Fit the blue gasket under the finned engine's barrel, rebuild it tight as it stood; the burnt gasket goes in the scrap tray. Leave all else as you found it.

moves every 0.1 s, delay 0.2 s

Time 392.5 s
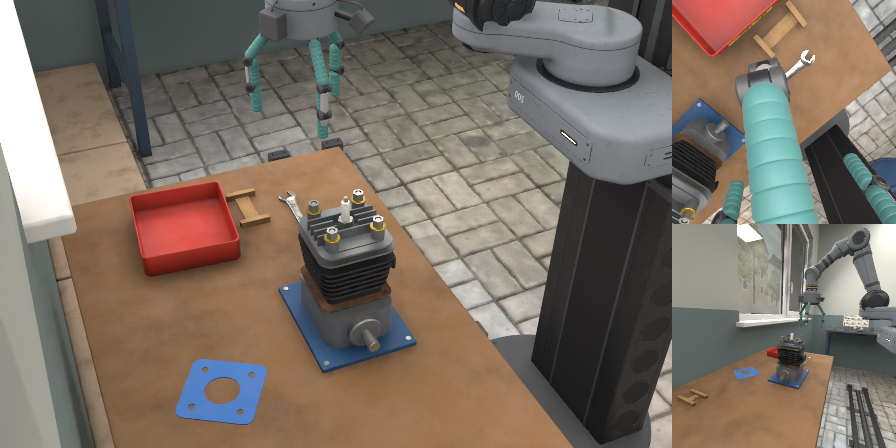C538 R485662525500600500461500592128e532558545

hold
B500505500
B500518500
B500534500
B500545501
B500547501
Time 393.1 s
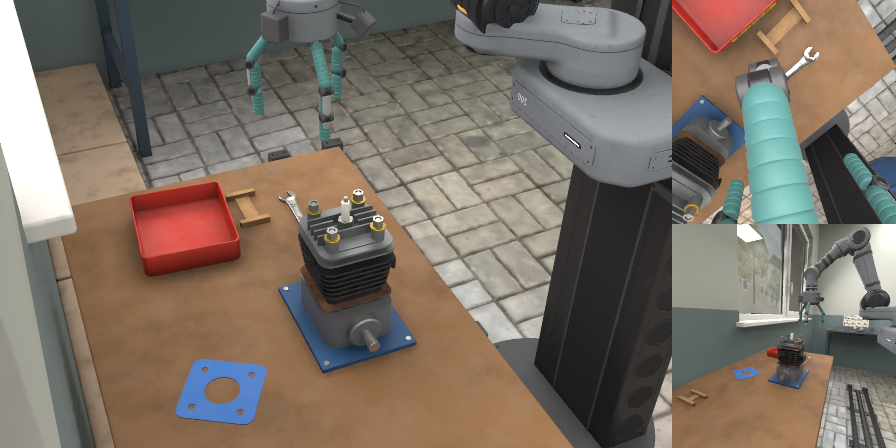C538 R487662519500600499461501592128e535558538

B500541500
B500527500
B500510500
hold
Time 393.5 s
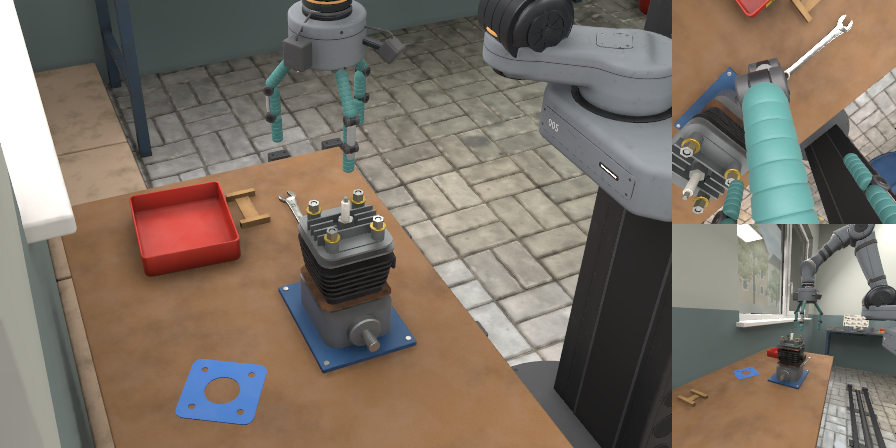C538 R495662501499600500461500592128e542558521

hold
hold
hold
hold
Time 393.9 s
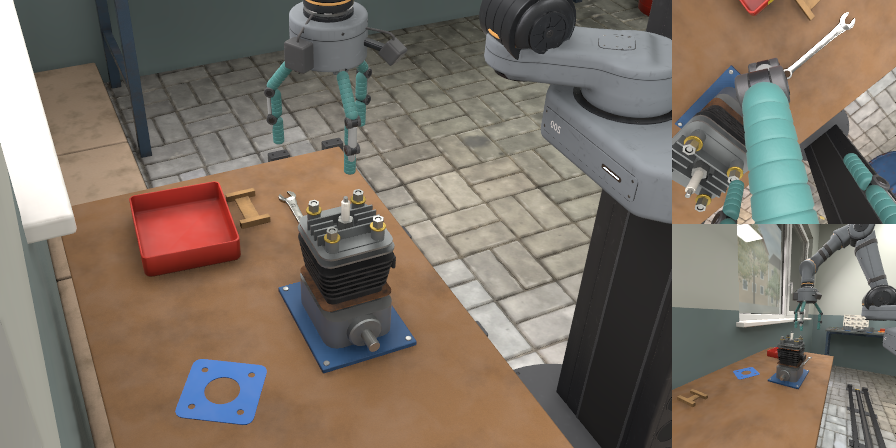C538 R494662502500600500461500592128e542558522

hold
R500499500500503500460
R501496496500516500460
R503493493500530500460
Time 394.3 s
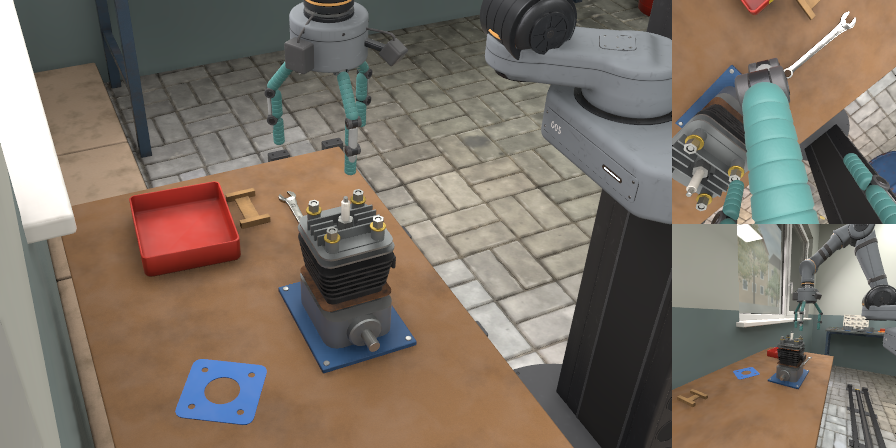C538 R494662502500600500463500593128e542558521

R504491491500538499460
R504489491500543499460
R503489491501545500460
R503489490501545500460
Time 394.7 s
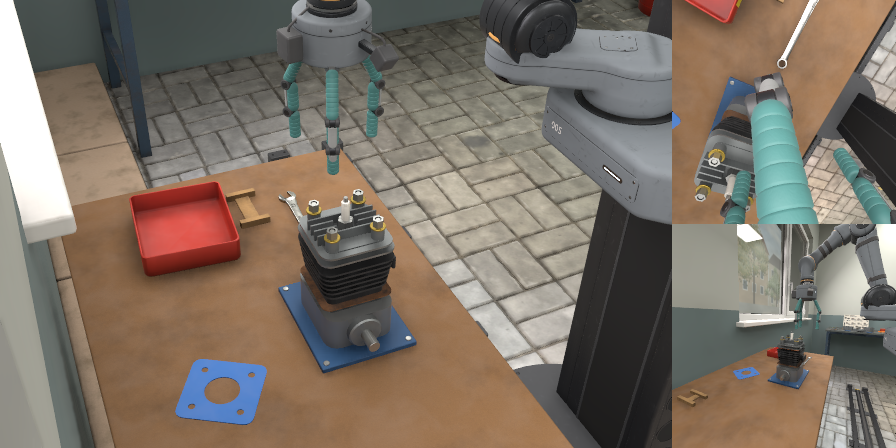C538 R496658498500600499516501599100e544557519

R503489490500544500460
R504489490500544500460
R504489491501545500460
R504489491501545500463
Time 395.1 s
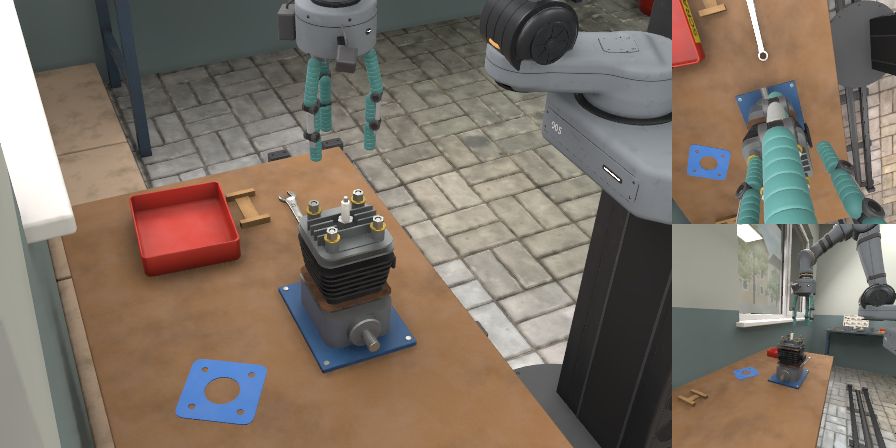C538 R497653494500600499575500566063e547556515

R504489490501545500500
R503489490500545500500
R503490490500545500500
R504490491501545500500e506499493
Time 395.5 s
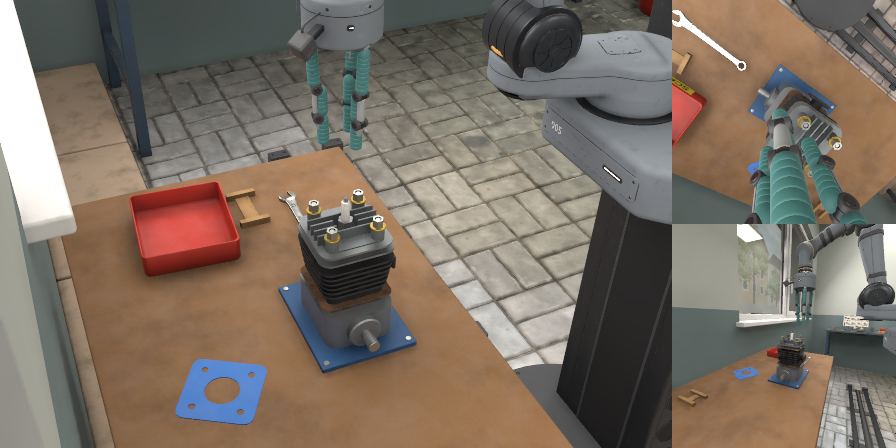C538 R499648489500600499600500503028e551556511

R504490490501545500500
R503491490500544500500
R503495490500544500500
R504500491501543500500
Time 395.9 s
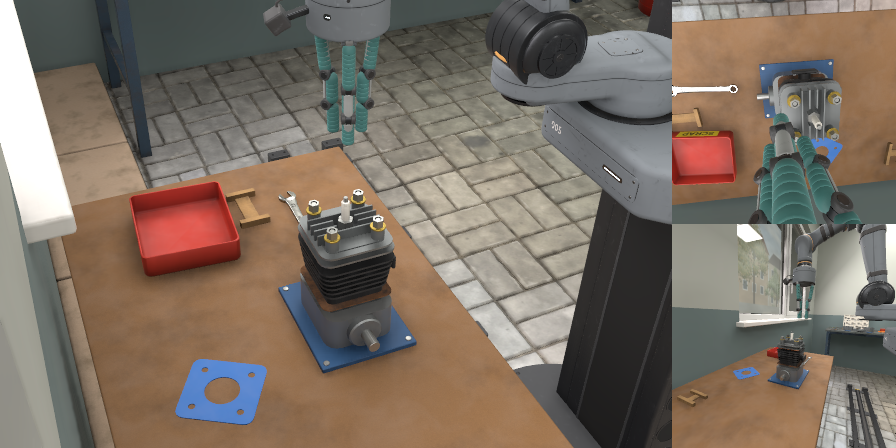C538 R501644485500600499579500439027e554555507

R503507493501532500500
R502513496500520500500
R501510499500510500500
R500503500
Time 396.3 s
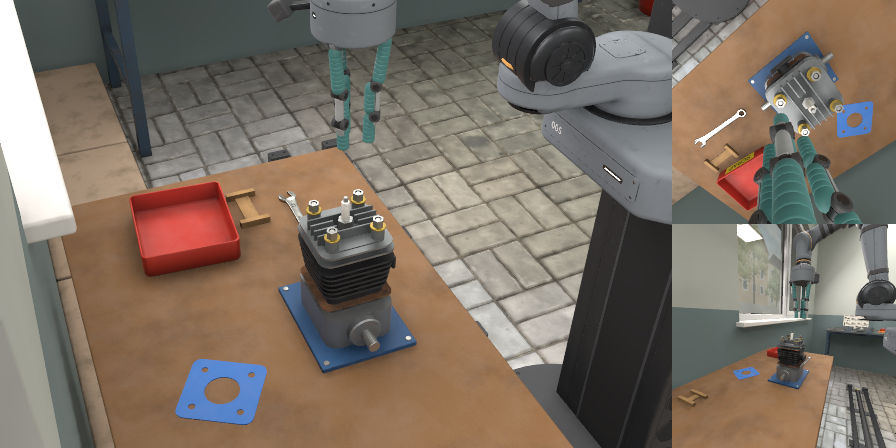C538 R502646482500600500541500409027e554555503

hold
hold
R501512500
R503524500500499500500
R504530500
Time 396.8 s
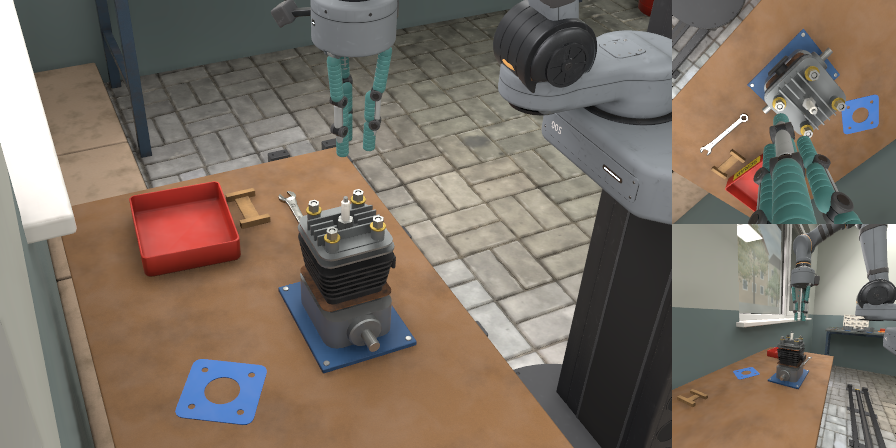C538 R502648482500600500538500408027e554555503

R504529499
R503524500
R501518501
R501514500
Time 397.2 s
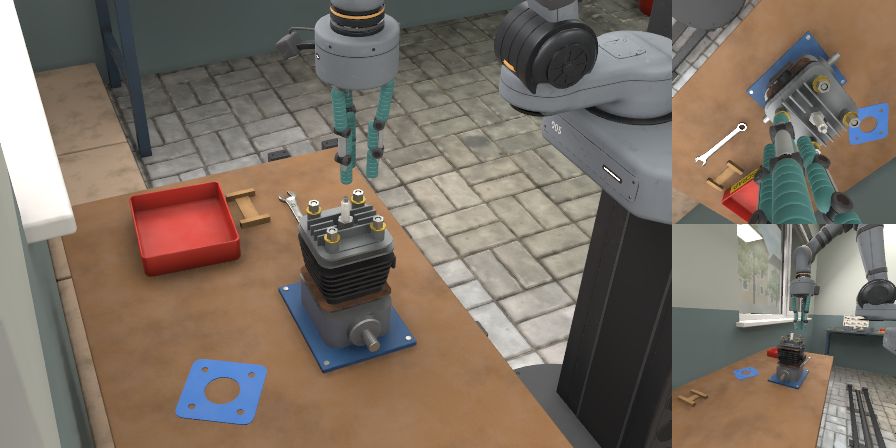C538 R504660482500600500539500408027e550556500

R500511500
R500507500
R500502500
hold
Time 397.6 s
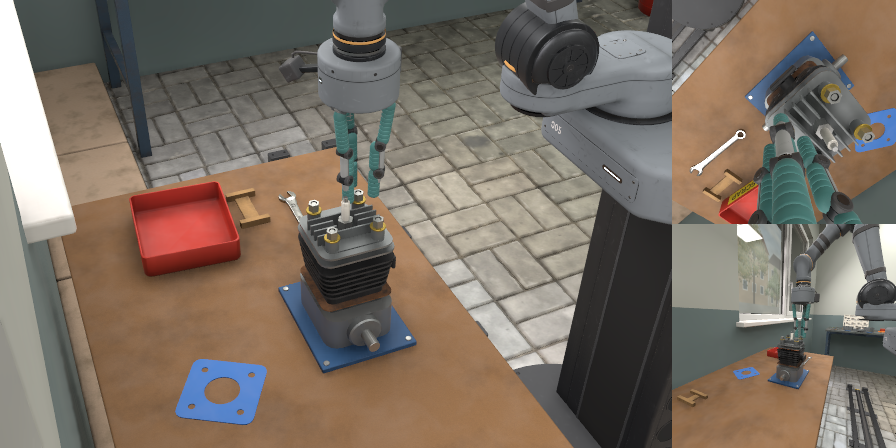C538 R504666482500600500539500408027e547557499

R500499500500500500474
R500500500
hold
hold
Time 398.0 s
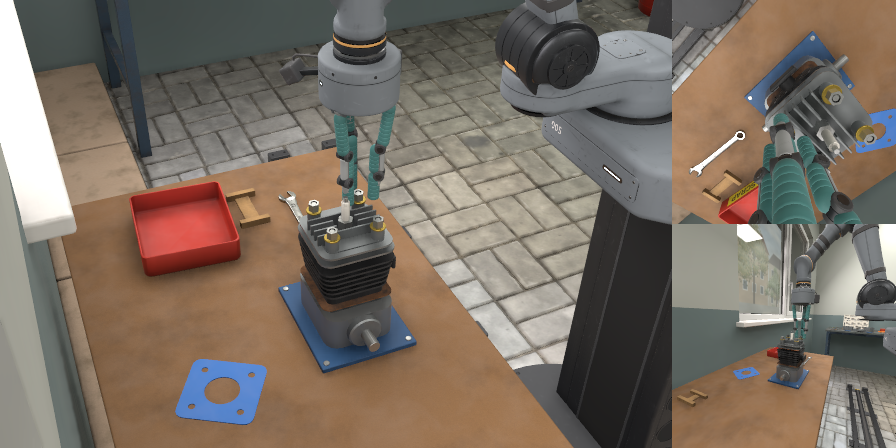C538 R504666482500600500539500408022e548557499

hold
hold
hold
hold
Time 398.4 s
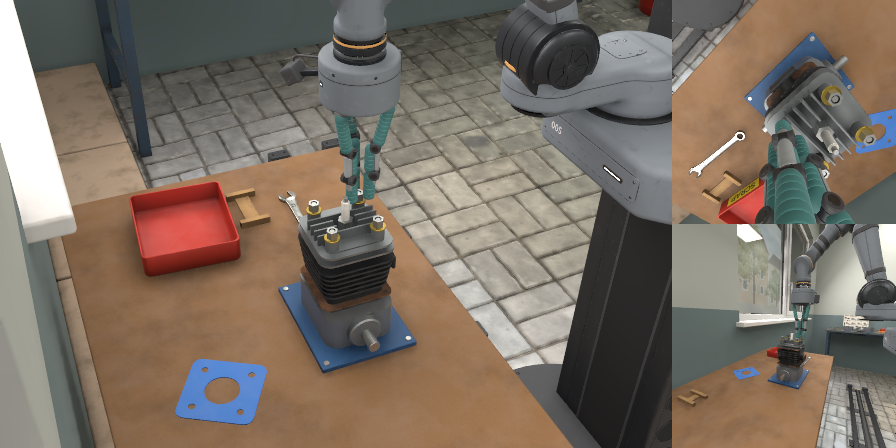C538 R504667482500600500539500408012e548557499

R499500501500478500500
R499500501500456500500
R499500501500448500500e497500510
R499500501500448500500
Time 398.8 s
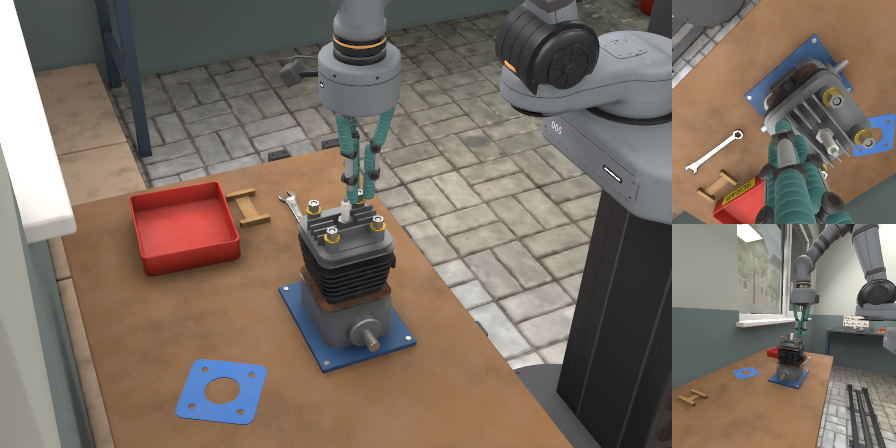C538 R504667482500600500558500419012e547557500

R499500501499448500500
R499500501499448500500
R499500501500448500500
R499500501500448500500
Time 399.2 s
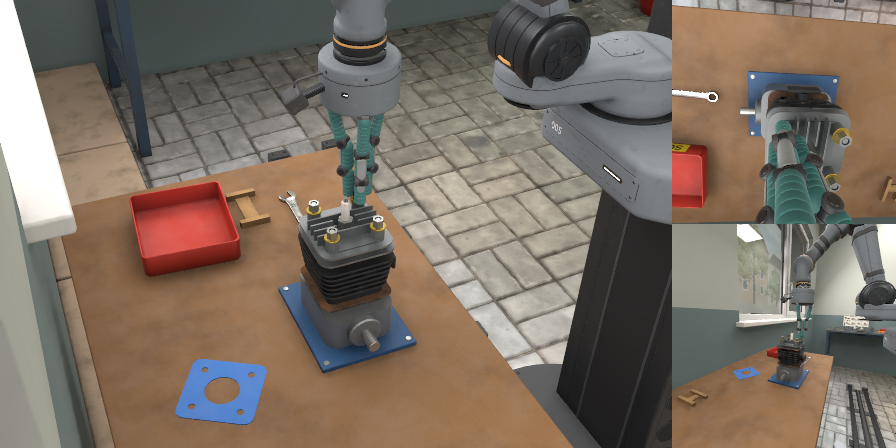C538 R504666482500600500599500484012e546557504

R499500501500448500500
R499500501500448500500
R499500501499448500500
R499500501499448500500
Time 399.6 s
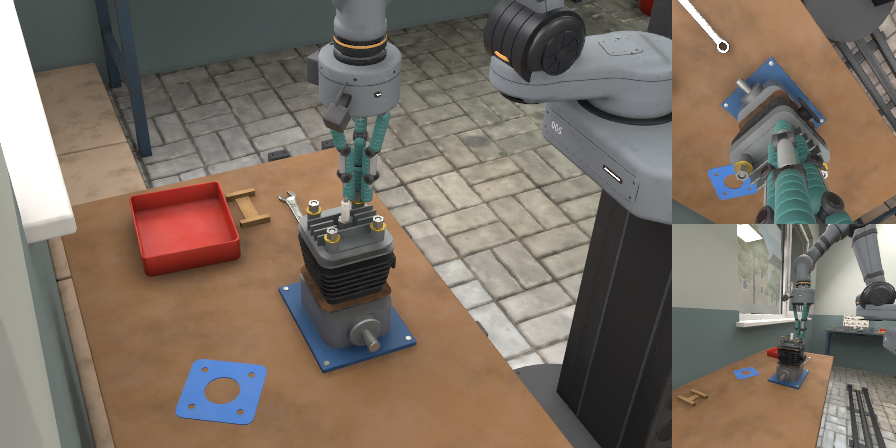C538 R504666482500600500581500558012e545557506

R499500501500449500500
R499500501500449500500
R499500501500448500500
R499500501500448500500
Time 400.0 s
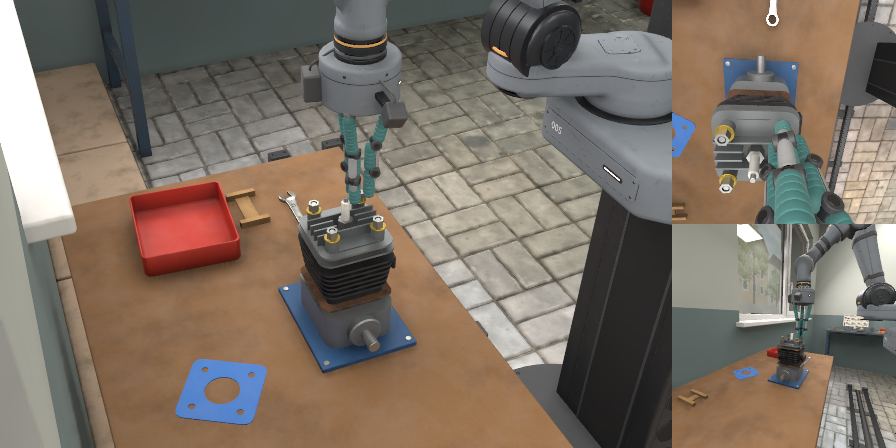C538 R504666482500600500517500598012e544558508

R499500501500448500500
R499500501500448500500
R499500501500448500500
R499500501500448500500
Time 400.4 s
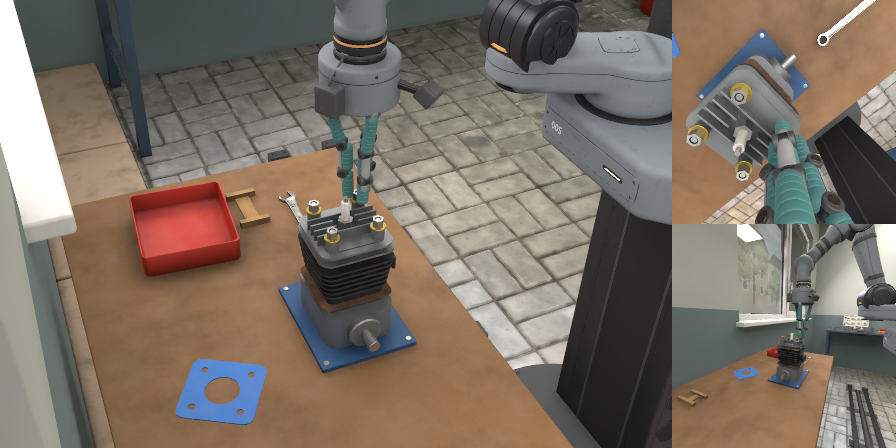C538 R504666482500600500443500582012e543558510

R499500501500448500500
R499500501500448500500
R499500501500448500500
R499500501500448500500
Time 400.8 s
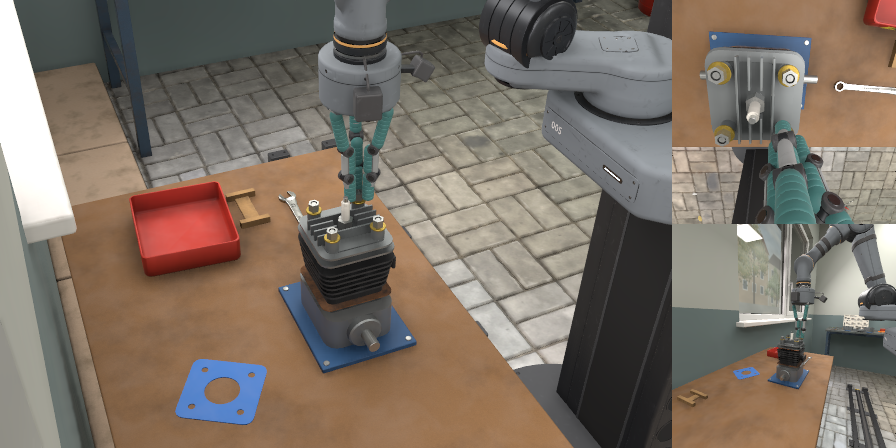C538 R504666482500600500402500518012e543559511

R499500501500448500500
R499500501500448500500
R499500501500448500500
R499500501500452500500
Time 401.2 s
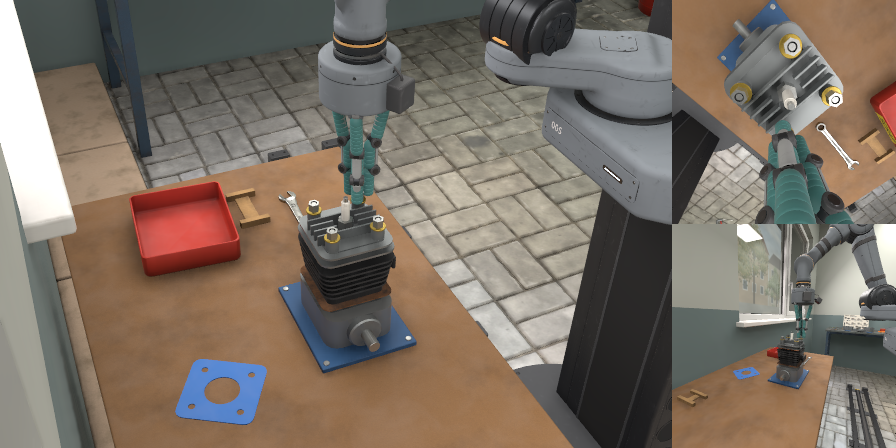C538 R504666482500600500418500443012e542559512

R499500501500470500500
R499500501500489500500
hold
hold
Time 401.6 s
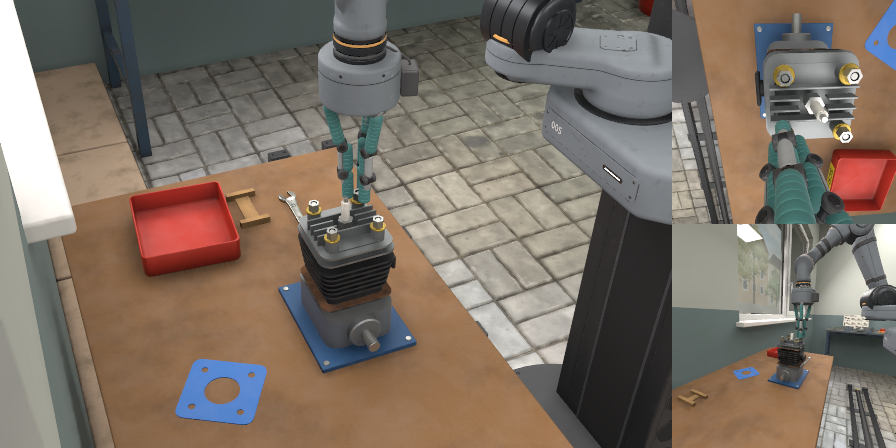C538 R504666482500600500461500408012e542560513

R499500501500500500510
R499500501500500500509
R499500501
hold
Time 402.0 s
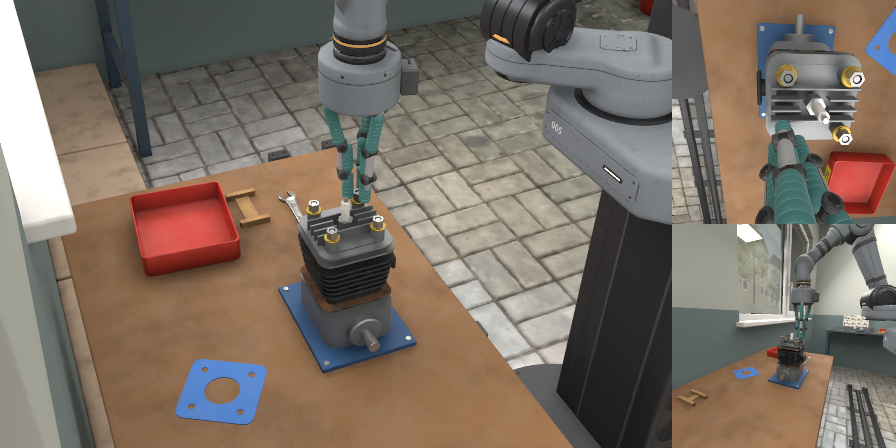C538 R504666482500600500461500408016e542560513

R500500500500504500500
R500500500500522500500
R500500500501542500500
R501500500501551500500
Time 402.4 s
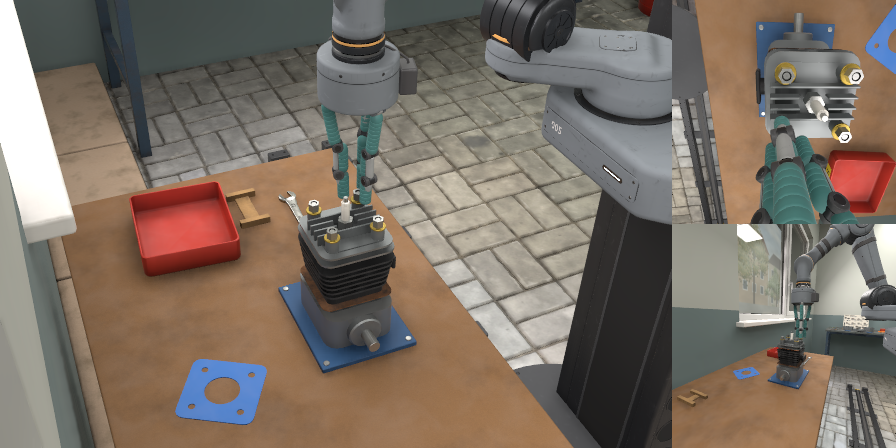C538 R504666482500600500455500411021e542560513

R500500499500553501500
R500500499500553501500
R501500500500553500500e500500500
R500500500500553500500
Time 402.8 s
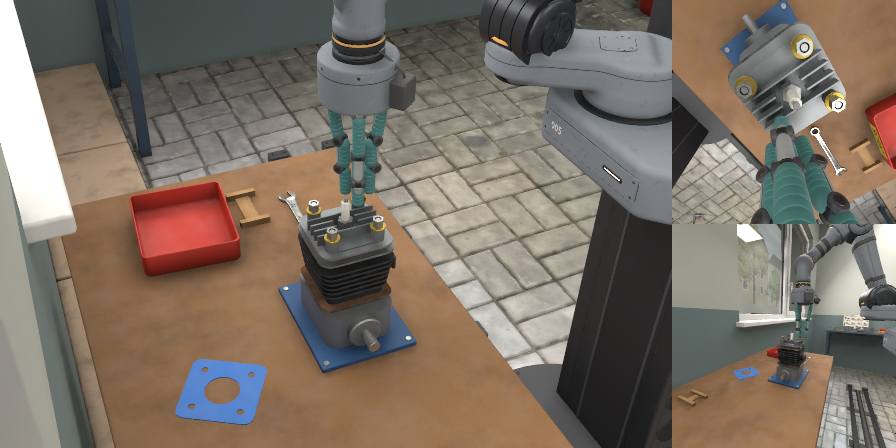C538 R504666482500600500406500467021e543559512

R500500501500553500500
R500500500500553500500
R500500499500552500500
R500500500500552500500
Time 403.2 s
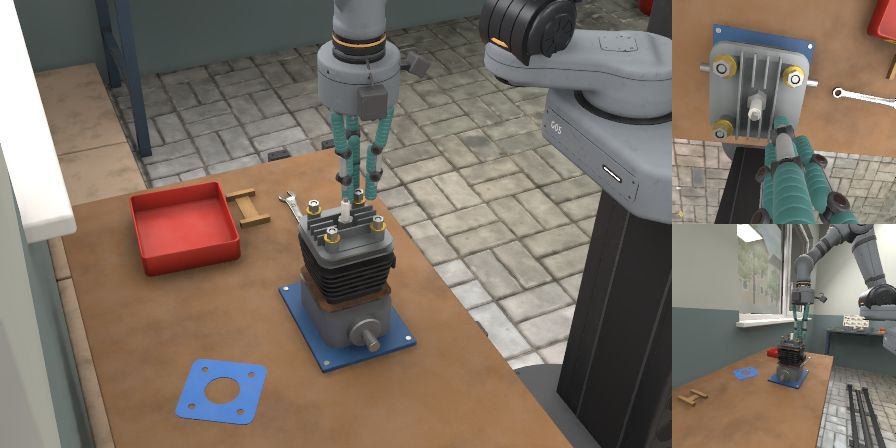C538 R504666482500600500411500545021e543559511

R500500500500553500500
R500500500501553500500
R500500500501553500500
R500500500500553501500
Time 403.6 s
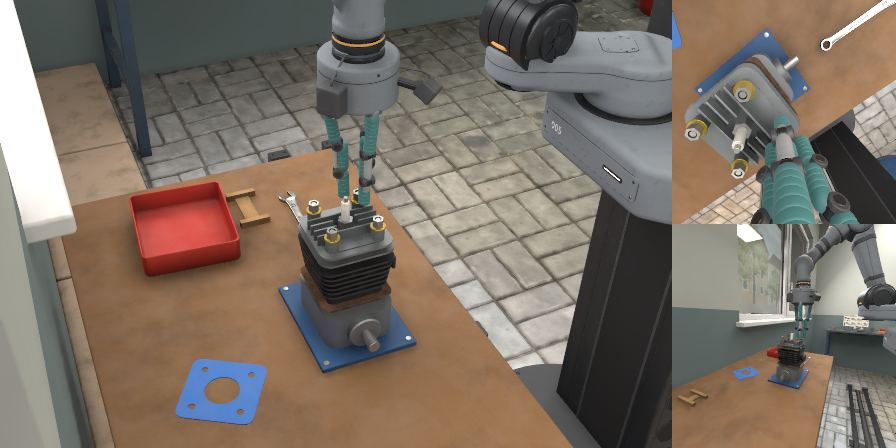C538 R504666482500600499471501596021e543558509

R500500500500553501500
R500500500500552500500
R500500500501552500500
R500500500501553500500
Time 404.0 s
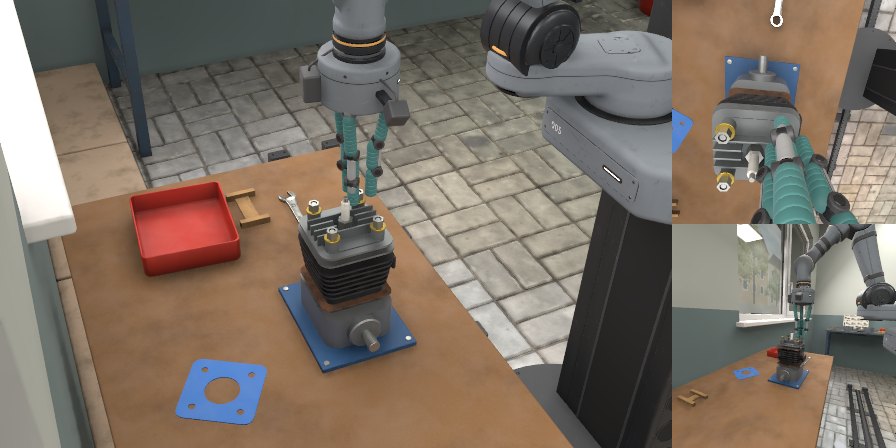C538 R504666482500600499549501587021e544558507

R500500500501553500500e502499497
R500500500500552500500
R500500500500552501500
R500500500501553501500
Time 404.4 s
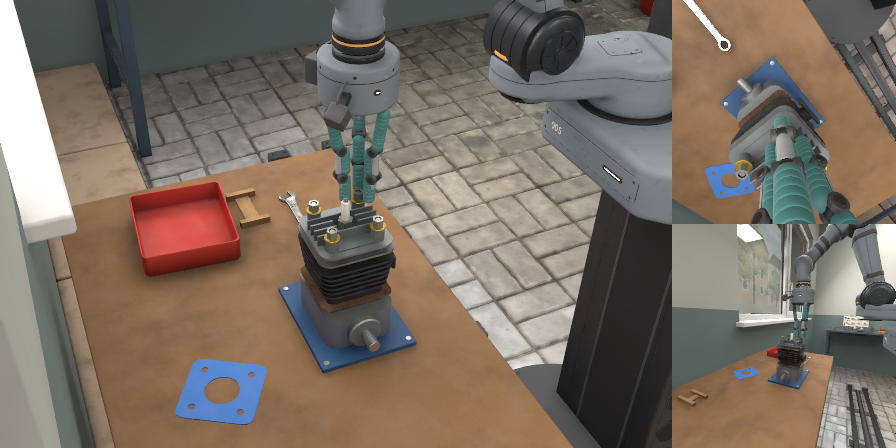C538 R504666482500600500597500525021e545557505

R501500499501553500500
R500500500500553500500
R500500500500549500479
R501500500501530500500
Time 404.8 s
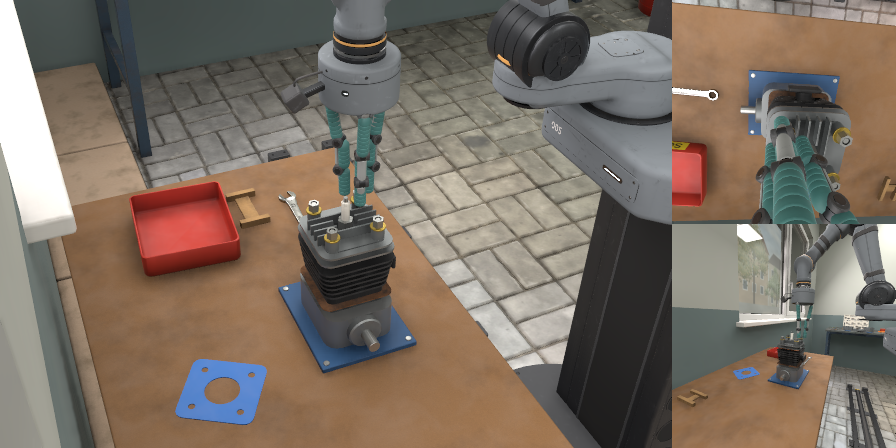C538 R504666482500600500585500448021e547557502

R501500499501507500500
R501500500500479500500
R500500500500457500500
R500500500500448500500
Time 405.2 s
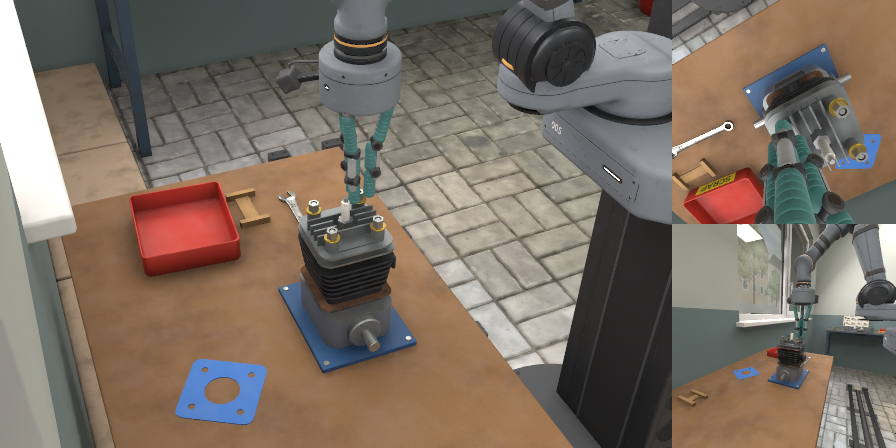C538 R504666482500600500571500429012e547557501

R500500500500447500500
R500500500500447500500
R500500500500447500500
R500500500500447499500e495501510
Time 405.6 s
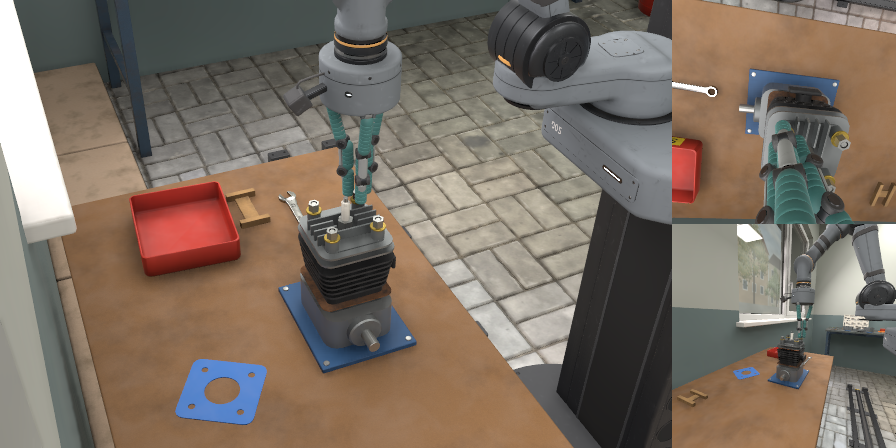C538 R504666482500600500600500491012e546557504

R500500500500448499500
R500500500499448500500
R500500500499447500500
R500500500500447499500
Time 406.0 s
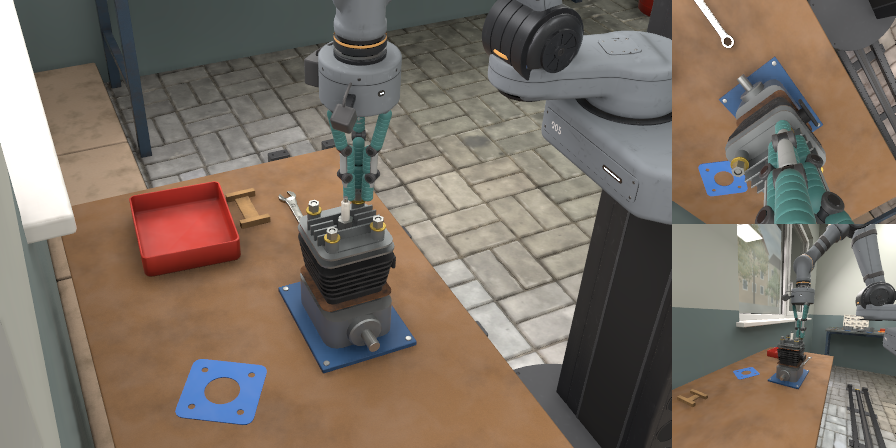C538 R504666482500600500575500566012e545557507

R500500500500447499500
R500500500500447500500
R500500501499448500500
R500500501499448499500
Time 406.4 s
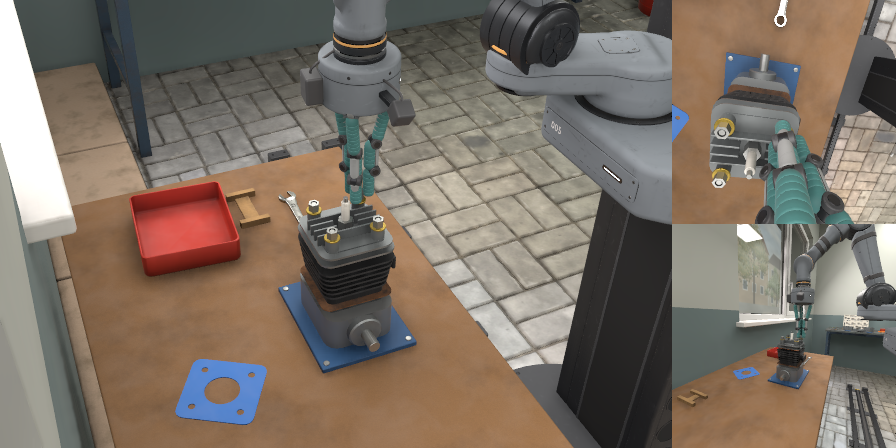C538 R504666482500600500504500600012e544558509

R500500500500447499500
R500500500500447500500
R500500500500447500500
R500500501500447500500
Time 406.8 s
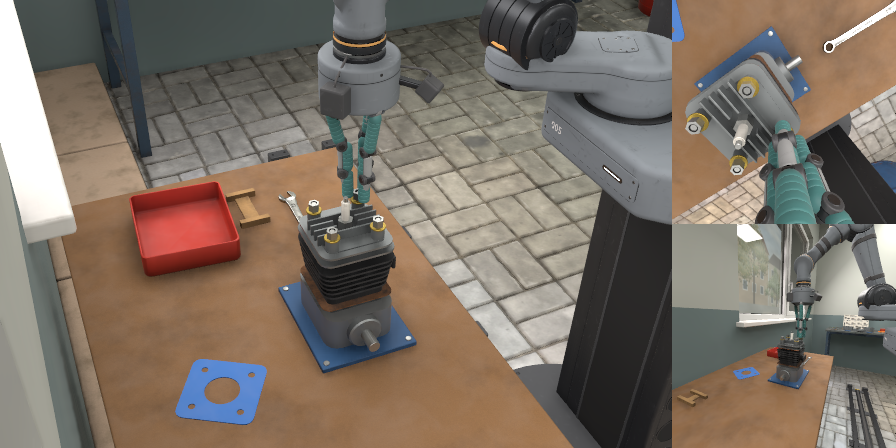C538 R504666482500600500431500572012e543559511

R500500501500447500500
R500500501500448500500
R500500501500448500500
R500500501500447500500
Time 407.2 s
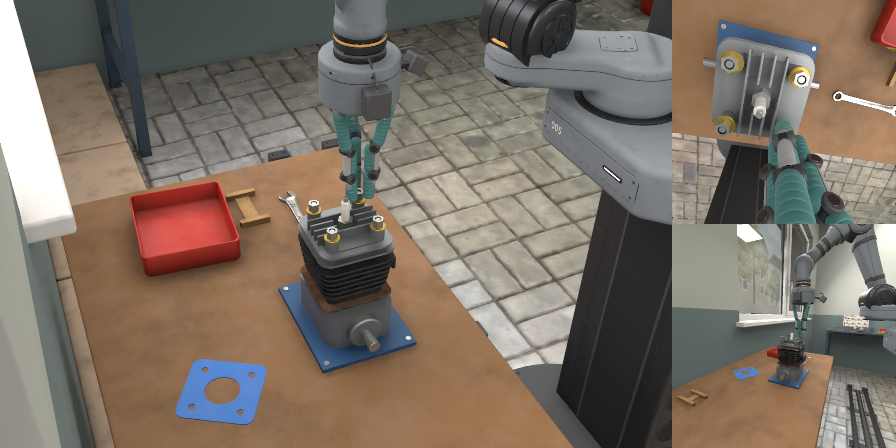C538 R504666482500600500400500500012e543559512

R500500501500447500500
R500500501500447500500
R500500501500451500500
R500500501500470500500
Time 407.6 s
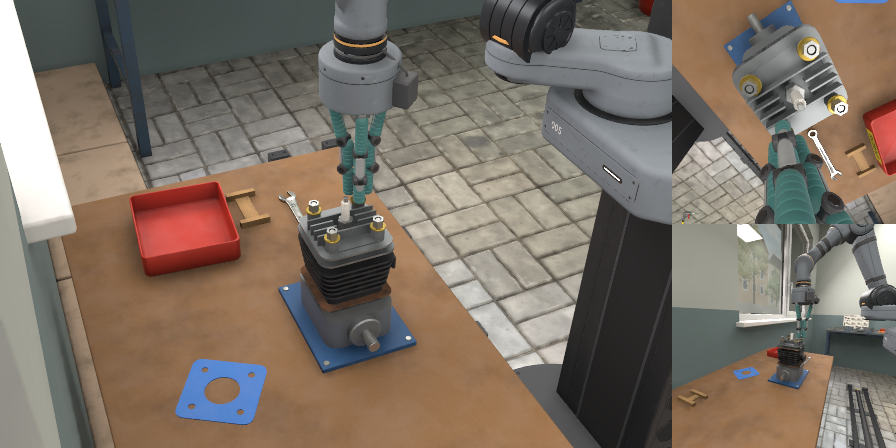C538 R504666482500600500430500428012e542560513

R500500501500489500500
hold
hold
R500500501500501500510
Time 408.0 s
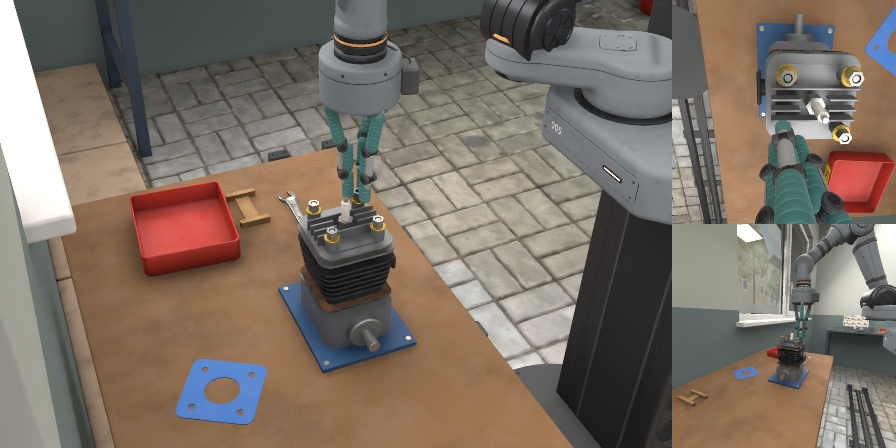C538 R504666482500600500462500408012e542560513

R500500501500501500509
hold
hold
R500500499500504500500
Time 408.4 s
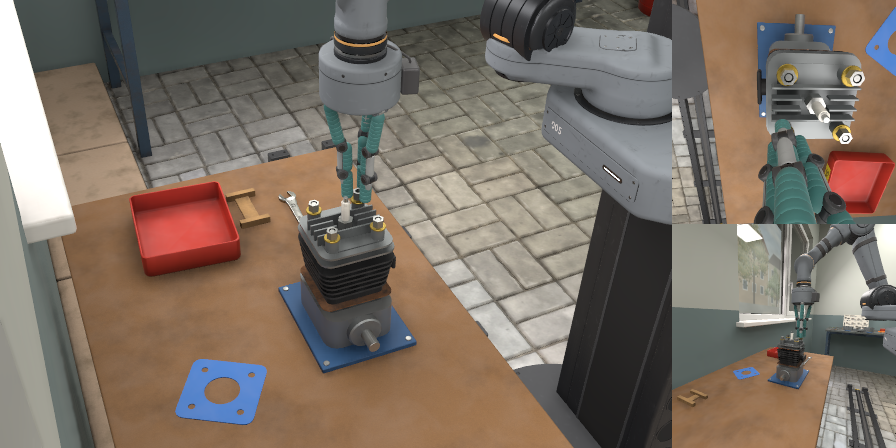C538 R504666482500600500461500408021e542560514

R500500499500522500500
R500500500501542500500
R500500500501551500500
R500500499500553500500
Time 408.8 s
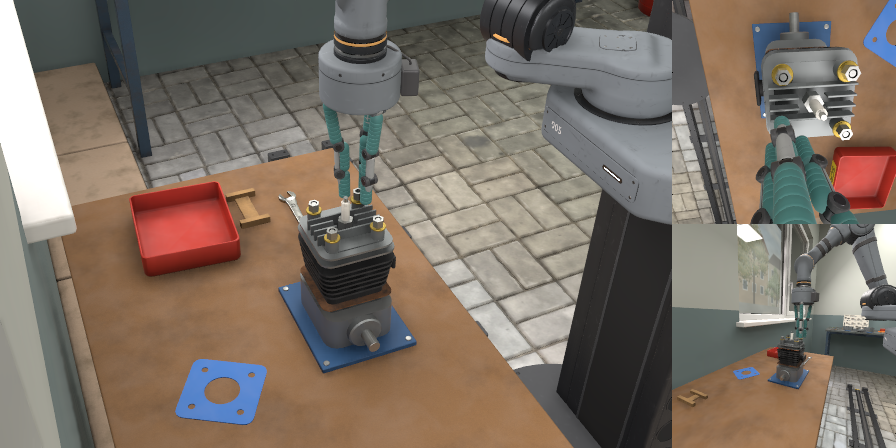C538 R504666482500600500441500419021e542560513

R500500499500553500500
R500500500500553500500
R500500500500553500500
R500500500500552500500
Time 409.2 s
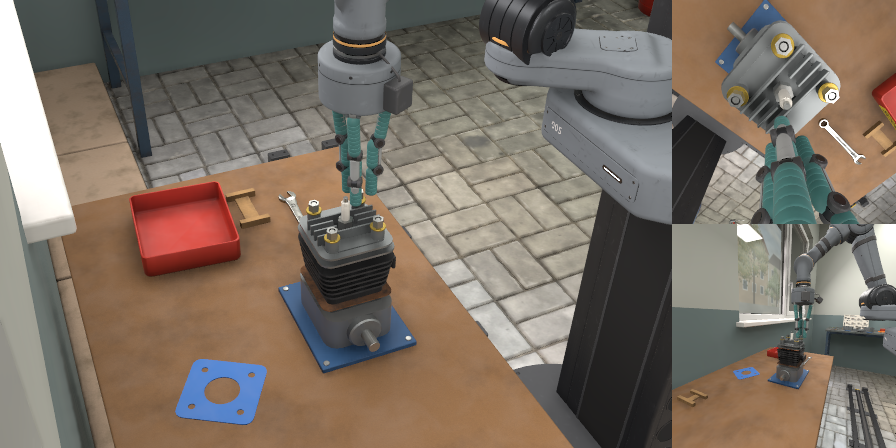C538 R504666482500600500401500487021e543559511

R500500500501552501500e501500500
R500500500501553501500
R500499500500553500500
R500500500500553500500
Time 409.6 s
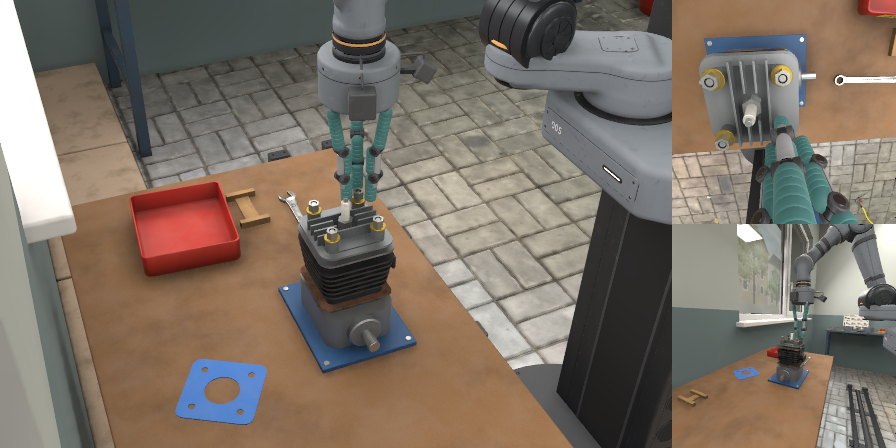C538 R504666482500600500421500562021e543559511

R500500500500553500500
R500500500500553500500
R500500500500552501500
R500500500501552501500
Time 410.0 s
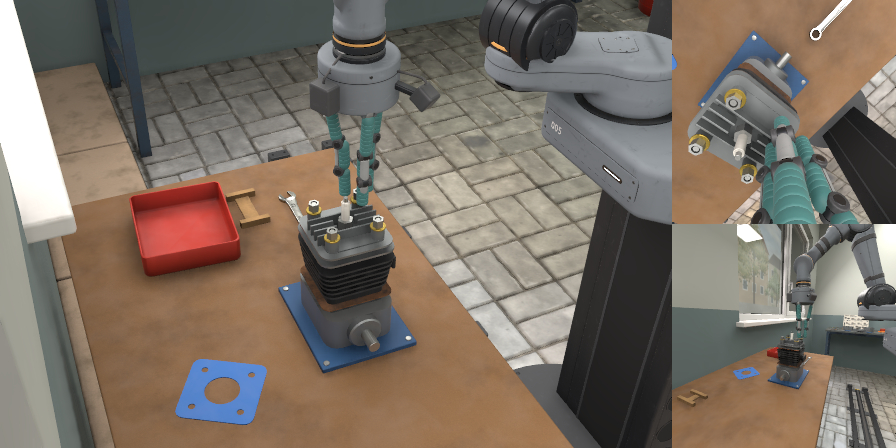C538 R504666482500600500491500600021e544558509

R500500499501553500500
R501500500500553500500
R501500500500553500500
R500500500500552500500
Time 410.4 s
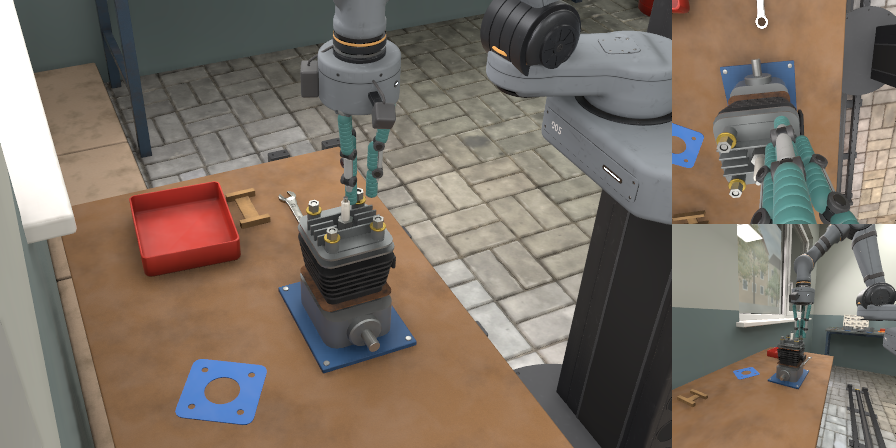C538 R504666482500600500565500576021e545557507

R500500500501552501500
R500500500501553501500
R500500500501553500500
R500500500500553500500
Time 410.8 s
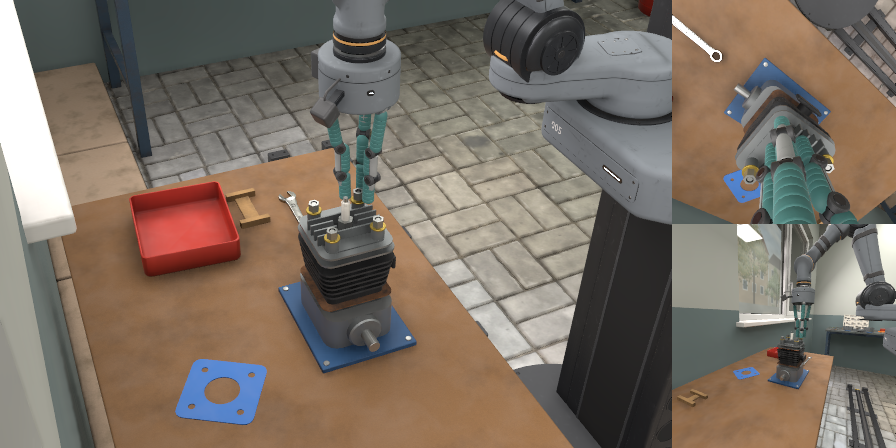C538 R504666482500600500600500506021e546557504

R499500500501553500500
R500500500501549500500
R500500500501530500500
R500500500
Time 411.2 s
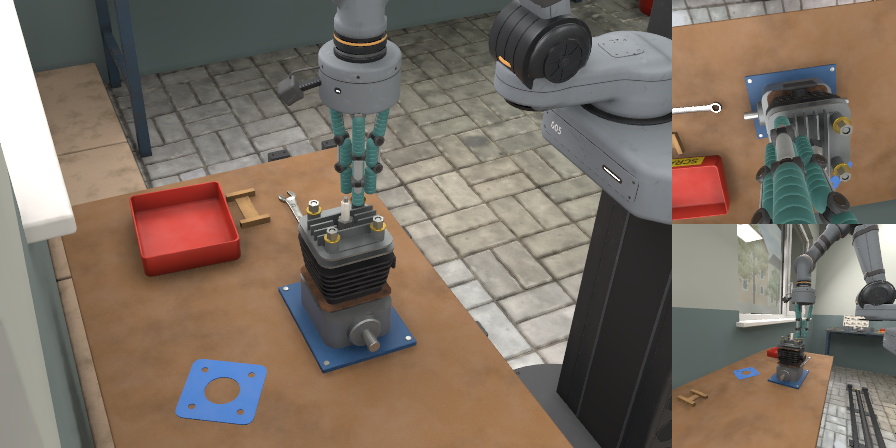C538 R504666482500600500573500432021e547557501

R500500500500501500500
R500500500500500500479
hold
hold
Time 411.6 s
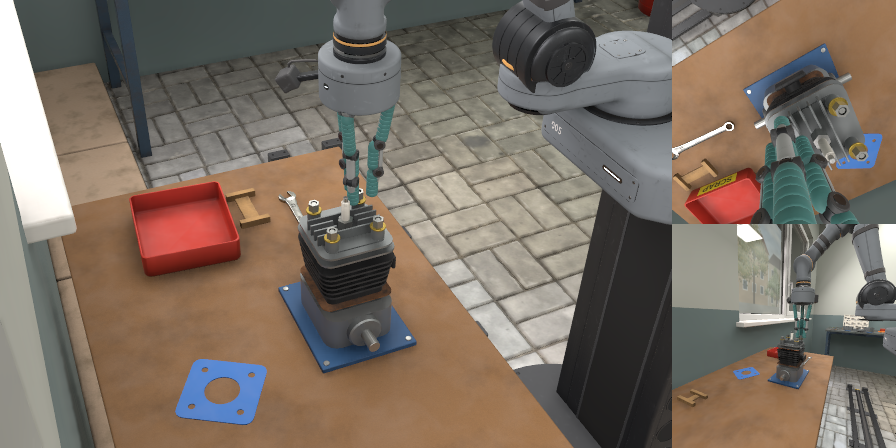C538 R504666482500600500560500420021e547557500

hold
hold
hold
R500500500500496500500
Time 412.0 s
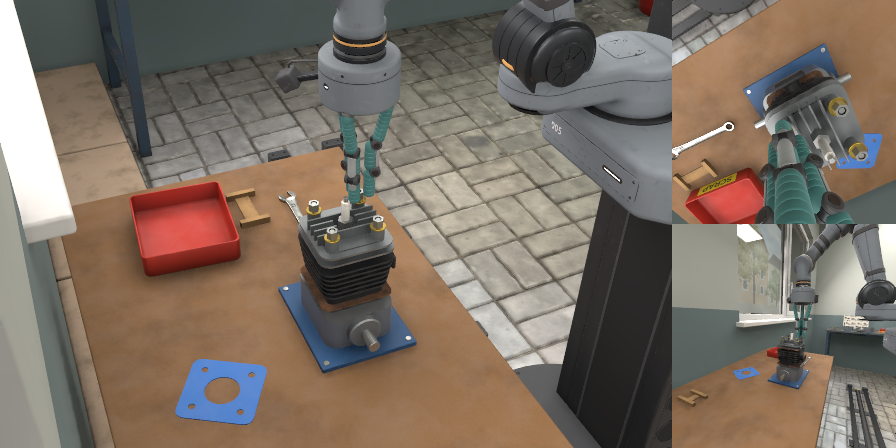C538 R504666482500600500560500420012e547557500

R500500500500477500500e498500507
R500500500500458500500
R500500500499449500500
R500500500499447500500
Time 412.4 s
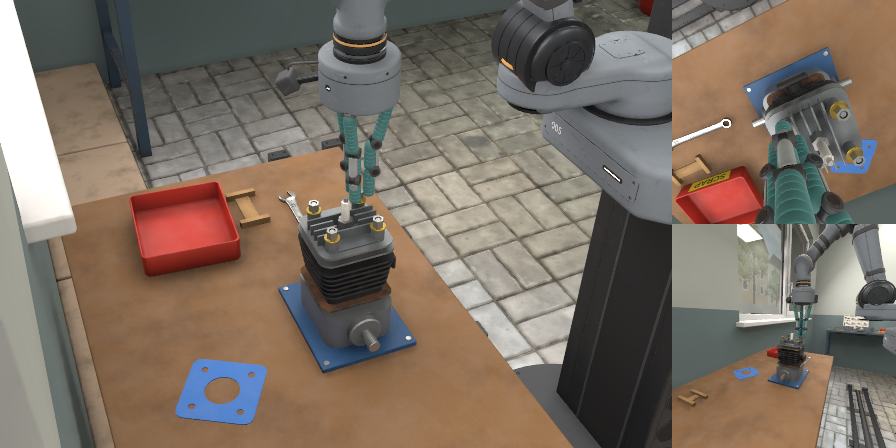C538 R504666482500600500577500437012e547557502

R500500500499447500500
R500500500500448500500
R500500500500448500500
R500500500500447499500
